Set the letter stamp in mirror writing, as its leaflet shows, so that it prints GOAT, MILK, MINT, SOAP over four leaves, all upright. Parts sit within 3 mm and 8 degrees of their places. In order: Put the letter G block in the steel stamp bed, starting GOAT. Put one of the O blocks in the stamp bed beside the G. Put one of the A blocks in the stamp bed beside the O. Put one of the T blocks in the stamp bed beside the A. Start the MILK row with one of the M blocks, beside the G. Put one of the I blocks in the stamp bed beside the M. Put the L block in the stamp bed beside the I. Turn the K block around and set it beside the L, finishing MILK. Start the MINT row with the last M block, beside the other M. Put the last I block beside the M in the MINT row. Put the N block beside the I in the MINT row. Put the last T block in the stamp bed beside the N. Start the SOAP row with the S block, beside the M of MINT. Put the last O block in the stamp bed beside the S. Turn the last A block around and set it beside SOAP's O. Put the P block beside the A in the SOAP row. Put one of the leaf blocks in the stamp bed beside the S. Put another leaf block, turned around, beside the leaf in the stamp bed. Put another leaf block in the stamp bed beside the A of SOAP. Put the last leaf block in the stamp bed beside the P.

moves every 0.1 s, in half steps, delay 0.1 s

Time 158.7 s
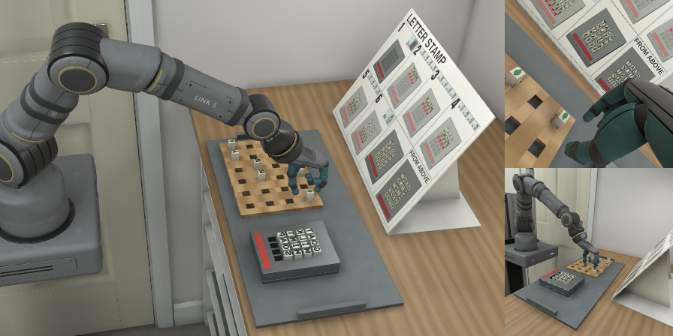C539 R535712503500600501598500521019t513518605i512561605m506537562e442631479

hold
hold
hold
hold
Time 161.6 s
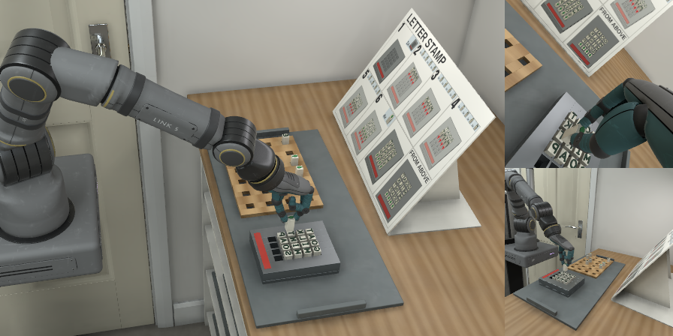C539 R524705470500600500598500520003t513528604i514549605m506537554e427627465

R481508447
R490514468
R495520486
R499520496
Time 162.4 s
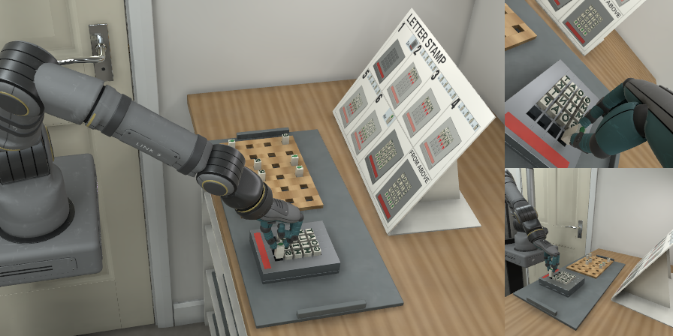C539 R519709460500600500598500519003t513528604i514549605m506537553e424629459

hold
R501502501500504500500
R503506500500506500500
R503510500
R501514499
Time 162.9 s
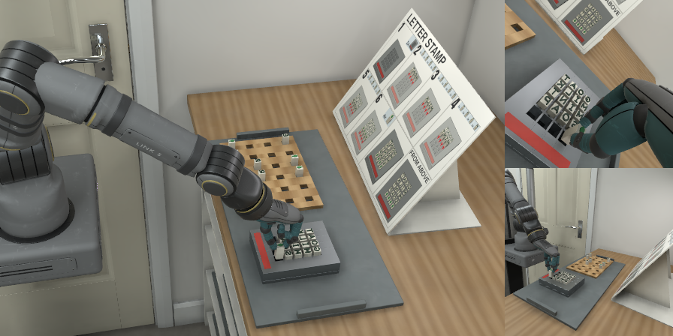C539 R520710460500600500599500517003t513528604i514549605m506537553e424629460

R501514501
R500514500
R500510500
R500506500
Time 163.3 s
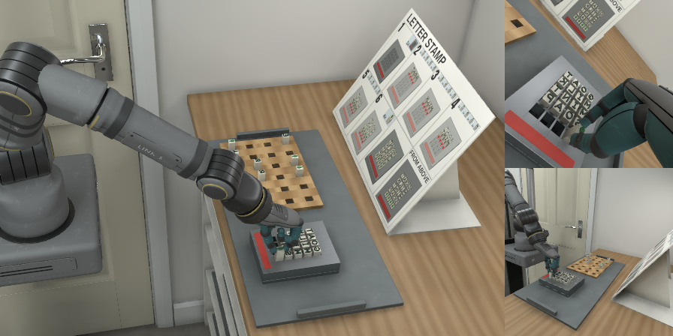C539 R520712460500600501599500517003t513528604i514549605m506537553e425629459

hold
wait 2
R500502500t501506498i501494498
Rt501500500i500499500
R501504499t500499500i500501500
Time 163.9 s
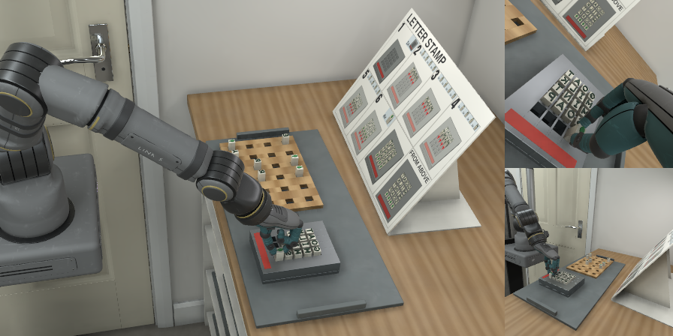C539 R519712460500600500599500517003t513528604i514549605m506537553e425629459

Rt500498500i500502500
Rt500498500i500502500
R501500501t500498500i500503500
R501492501t500492500i499511500m500500503
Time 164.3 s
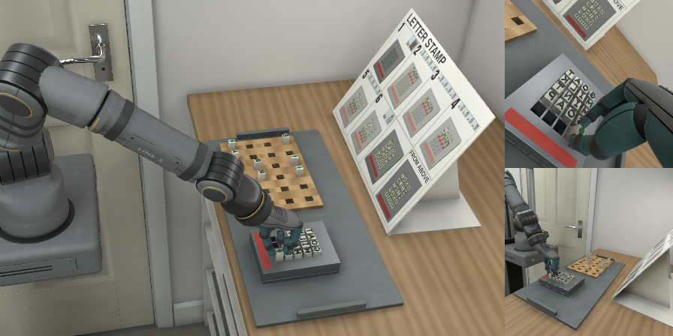C539 R520712460500600500599500517007t513525605i514550605m506537553e425629459

R501484504500498500500t500493500i499512500
R505480520500486500500t500495500m500499506
R510482540500470500500i500503500m499499506
R516486570500450500500i500499500m499500505
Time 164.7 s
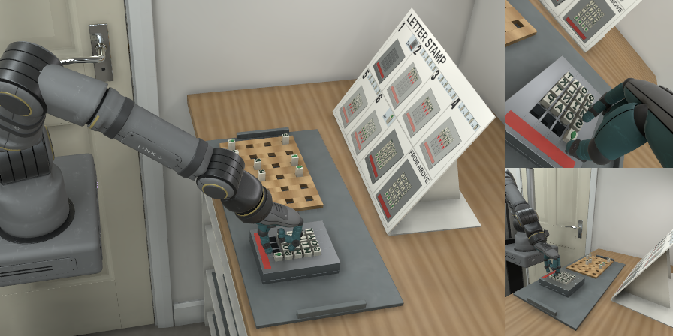C539 R520710461500600500598500520018t513519605i513562605m506537557e425629459

R519490594500432500500m499500504
R523492613500418500500m500500502
R525494621500410500500
R528498627500408500500
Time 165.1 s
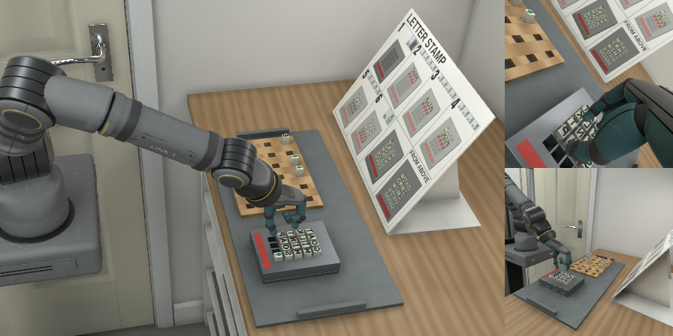C539 R522709475500600500585500553018t513518605i513561605m505536562e430635454

R526502628500406500500
R526506631501406499500
R526510631503406500500
R526512631501406499500
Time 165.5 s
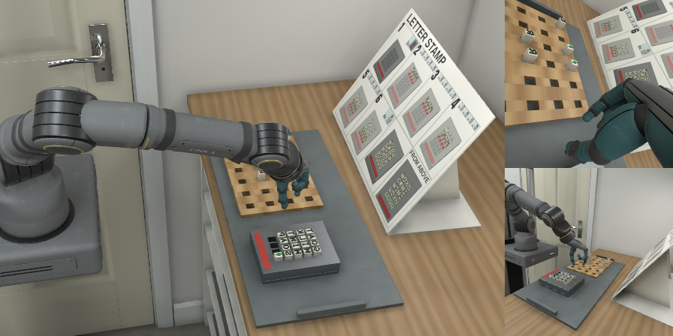C539 R527709495500600500549500587018t513518605i513561605m505536562e444646454

R526516628500408500500
R522518618500414500500
R520520604500424500500
R515518578500442500500
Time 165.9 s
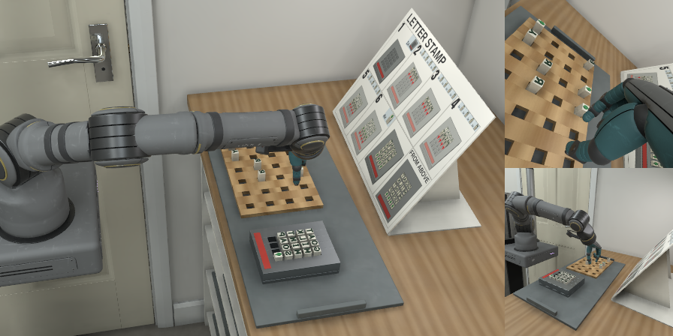C539 R530711515500600500502500600018t513518605i513561605m505536562e461659467

R511512556500460500500
R504506531500478500500
hold
hold
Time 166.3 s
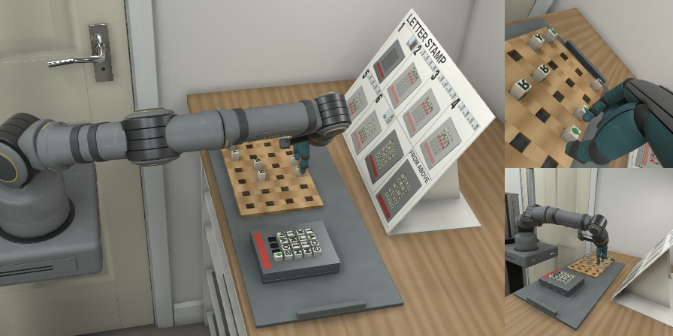C539 R532713524499600500479500598018t513518605i513561605m505536562e466665476

R500500500
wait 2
R500508500t500506500i500495500
R500518500
R501522499t500506500i500494500
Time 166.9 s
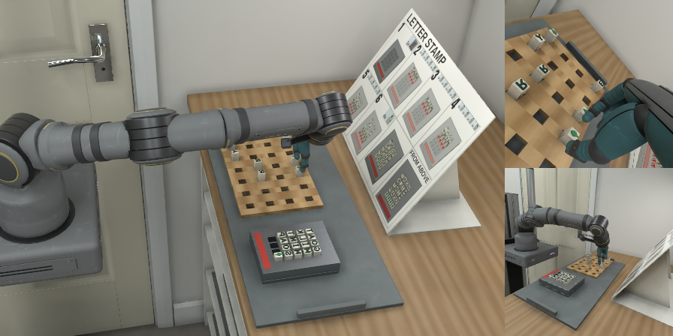C539 R532714524500600500479500598012t513522605i513558606m505536562e466666476

R501518499t500505500i500494500
R501512499t500505500i500494500
Rt500505500i500494500
R500502500t500505500i501494500
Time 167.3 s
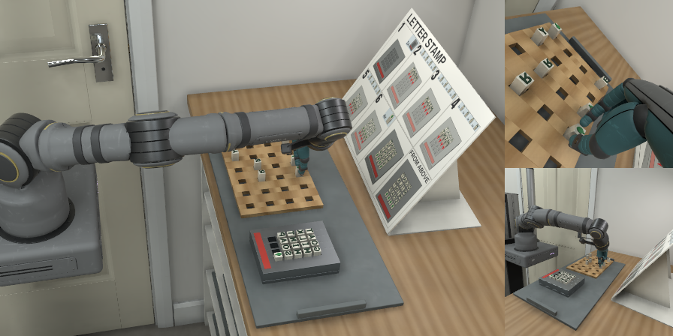C539 R532717524500600500479500598004t513527605i513551606m505536562e466667476

Rt500505500i501494500
Rt500504499i501496499
R500498500t501508497i501492497m500500498
R500488500t501512495i502489495m500500497
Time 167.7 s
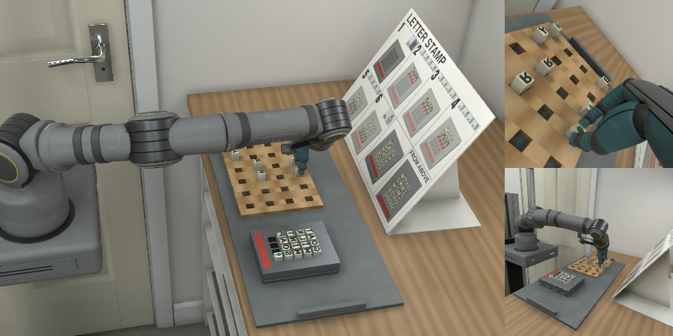C539 R532717524500600500479500598002t513529605i513549606m505536562e466667476

R499472499
R497454491t501513496i502488496m500500497
R496442484500502500500m500500497
R495450474500516500500
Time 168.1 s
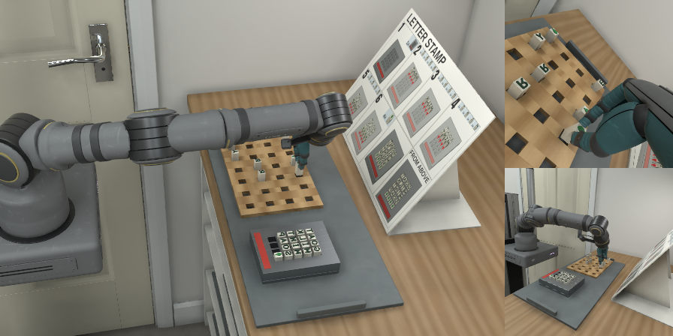C539 R532712523500600500479500598000t513530604i514549606m505536558e466664476

R494466467500534500500e465458442
R490480457500558500500m500500497e447442416
R488486449500576500500e430430410
R485488443500586500500
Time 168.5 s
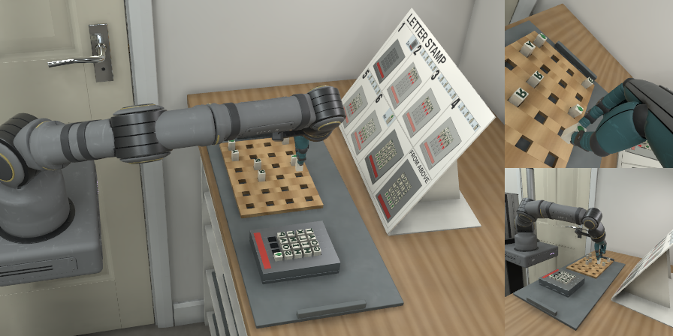C539 R531707517500600500503500600000t513530605i514549606m505536555e459656466

R482490440500592500500
R482492440501592501500m500501498
R484492439501594501500
R484494439501594501500
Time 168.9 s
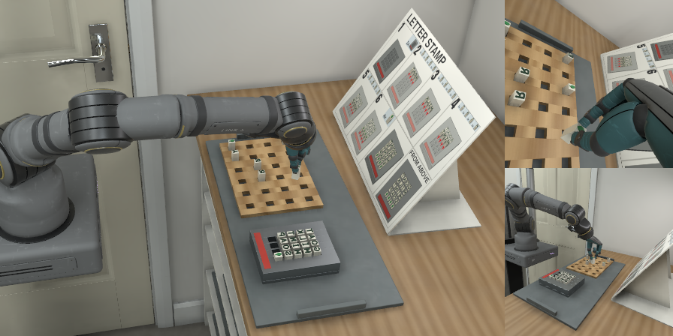C539 R529706508500600500550500586001t513530605i514549606m505537553e446643459

R487494439500594500500
R487494439500594500500
R487494439500592500500
R485496440500592500500
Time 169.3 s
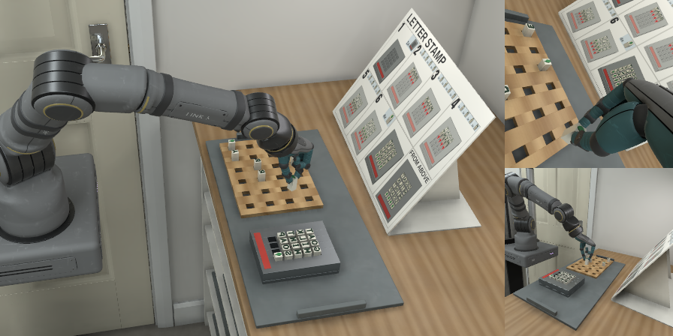C539 R526705499499600501586500551001t513530605i514549606m505537553e435630465

R485496440499594501500
R485496440499594501500t503511496
R487494439499594499500
R487494439499594499500
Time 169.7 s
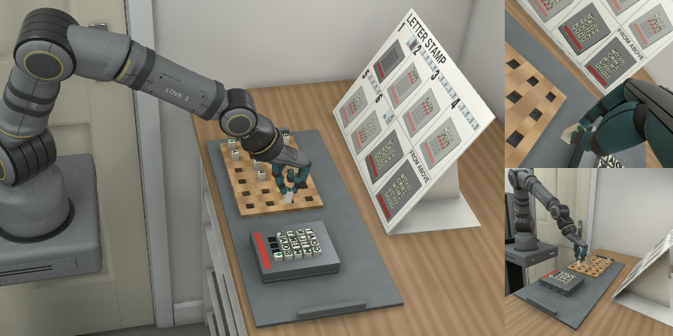C539 R524705490499600501600501503001t514530604i514549606m505537553e428623479

R487494439499594499500
R487496439497594500500
R487498439497594500500
R488500437497594500500
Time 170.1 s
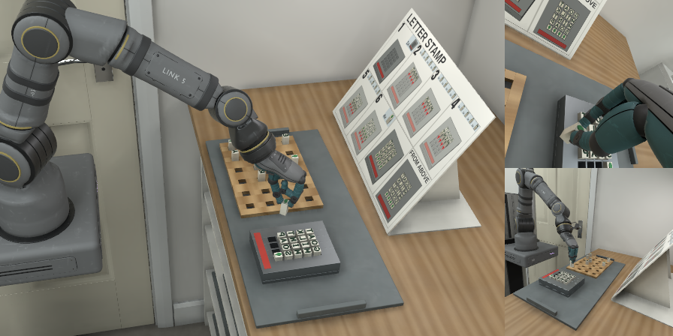C539 R522704480500600502589501455001t514530604i514549606m505537553e427622487

R488502437497594500500e530514505
R488504440499594501500
R488506440497594503500
R488506446497586503500
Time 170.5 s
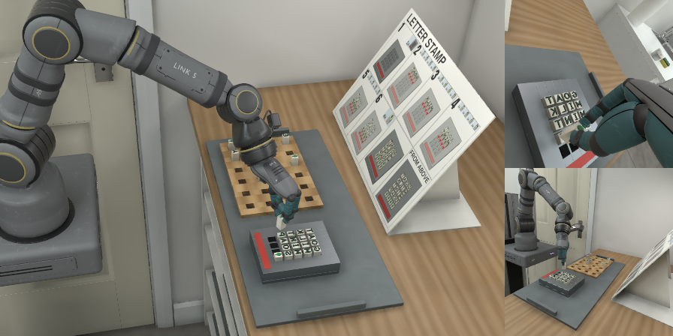C539 R520705471500600502556501417001t514530604i514549606m505537553e432624487

R489506453499576501500
R491504464499558501500t500511496
R494504473499542501500
R496512484
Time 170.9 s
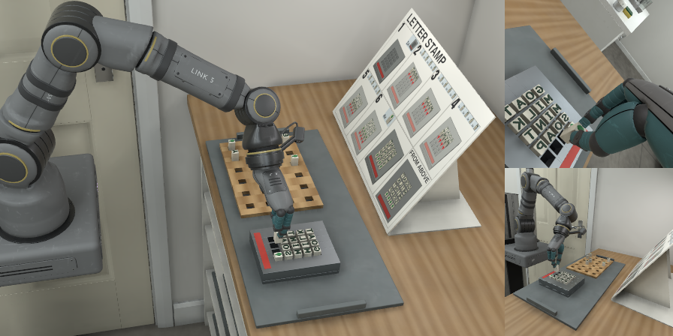C539 R519705465500600501526501403001t514530604i514549606m505537553e437627488

R497520491
R500520497
hold
hold
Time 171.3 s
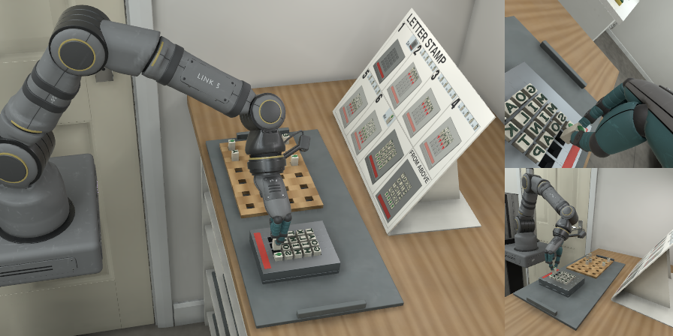C539 R518708463499600501519501402001t513530604i514549606m505537553e439628488

hold
hold
R500504500
R500508497
R500514497
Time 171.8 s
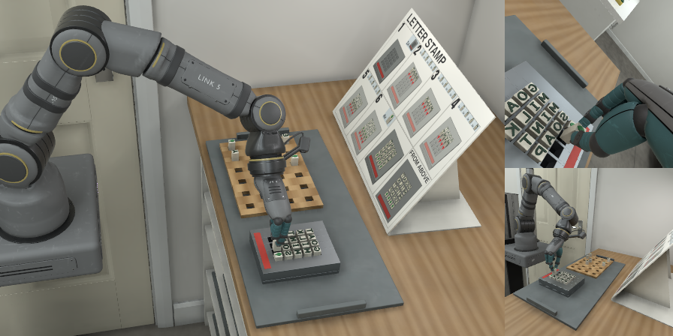C539 R518709463500600501519501402001t513530604i514549606m505537553e440628488

R500514497
R500516500
R500514500
R500512500
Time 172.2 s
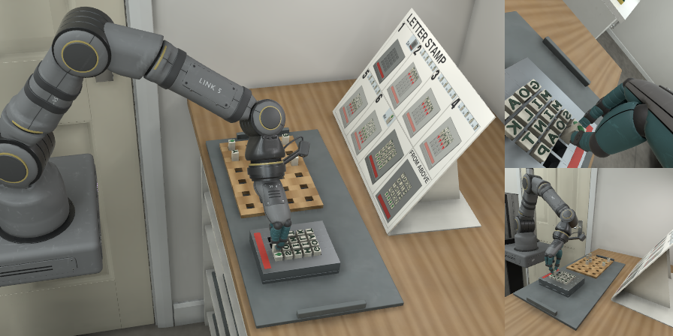C539 R518711463499600501519501402001t513530604i514549606m505537553e440629488

hold
hold
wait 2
R501500499t501506499i501493498
R501502499t501500500i500499500
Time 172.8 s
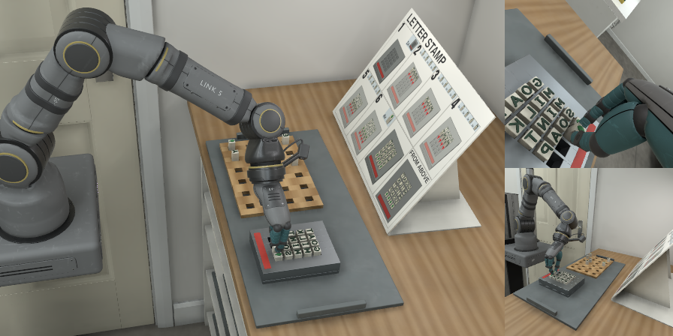C539 R518712463500600501519501402001t513530604i514549606m505537553e441629488

Rt500499500i500501500
Rt500499500i500502500
Rt500499500i500503500
Rt500498500i500504500
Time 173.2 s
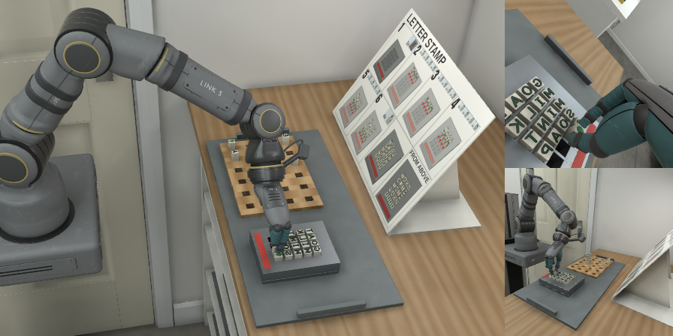C539 R518712463500600500519501402004t514527605i514550606m505537553e441629488

R500492500t499491499i499511499m500500503
R500484503t500490499i499514499m500499504
R503480521500488500500t500493500m500499507
R508484544500472500500t500497500i500504500m500499506
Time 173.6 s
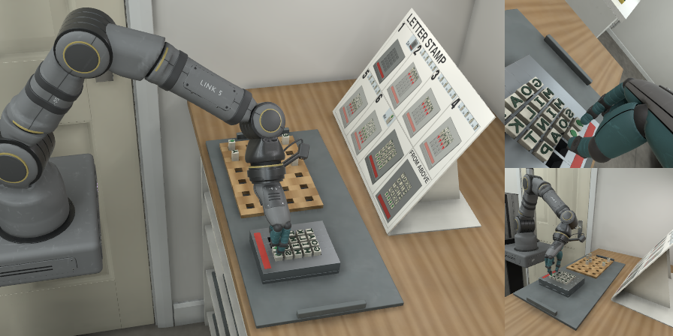C539 R518711463500600500519501402017t513519604i513561605m505537556e440629488

R514488577500450500500i500499500m500500505
R519490603501432499500
R524492623501420499500i500498500
R523494634501412499500m500500501
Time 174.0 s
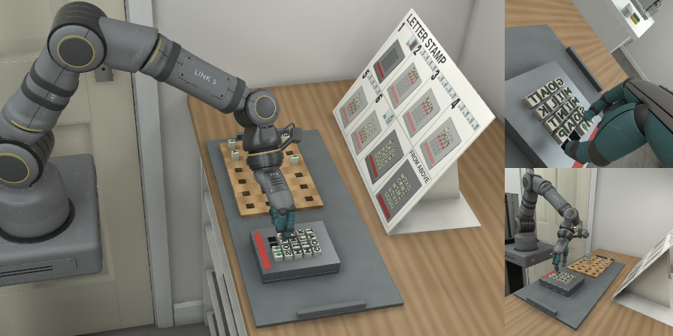C539 R520709475500600500544501410019t513518604i513562605m505536561e436626490

R525498638500408500500
R524500641500406500500
R526504642501406499500
R526508642501408499500
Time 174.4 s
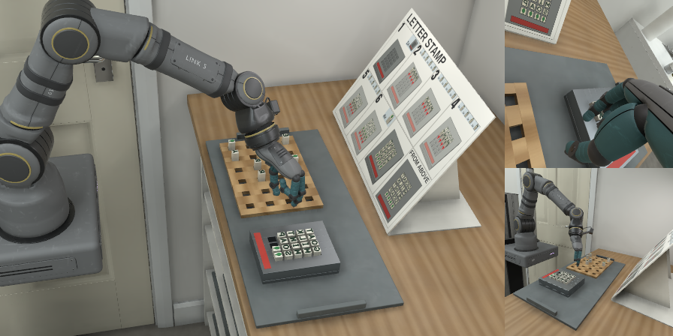C539 R524709496499600500581500441018t513518604i513561605m505536562e434625492

R526512642501408499500
R526516640501408499500e534518490
R523518628501414499500
R521516611501424499500
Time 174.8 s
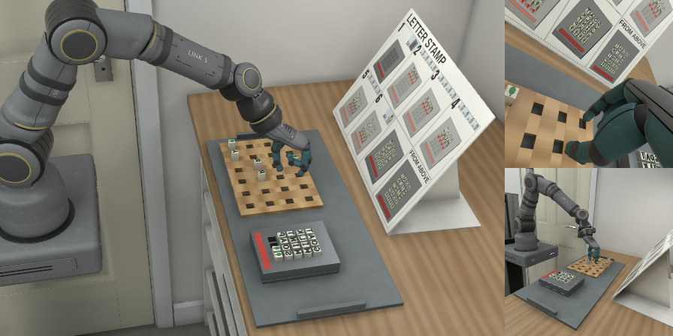C539 R527711519500600499599500487018t513518604i513561605m505536562e438628492

R517514586503442500500
R512510560503460500500
R507506534503478500500
hold
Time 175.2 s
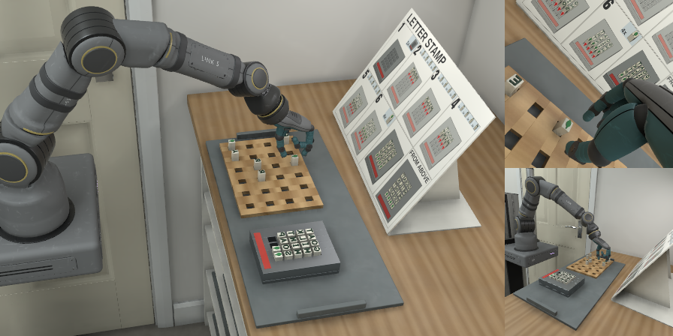C539 R530713532500600500598500518018t513518604i513561605m505536562e444631490

R501500504501496499500
hold
hold
hold
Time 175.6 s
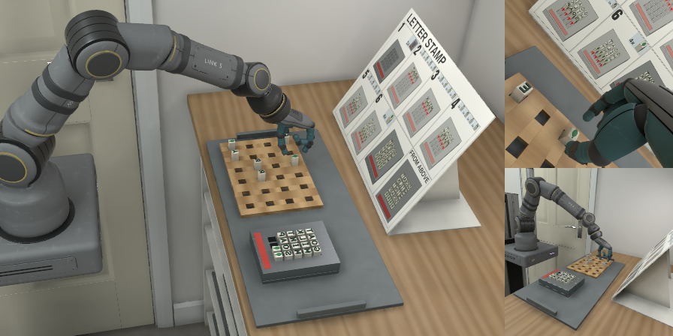C539 R530713533500600500598500521018t513518604i513561605m505536562e444631490

R501510499t500502500i500499500
R501518499t500504500i500496500
R501524499
R500520497t500504500
R500512497t500504500i500496500
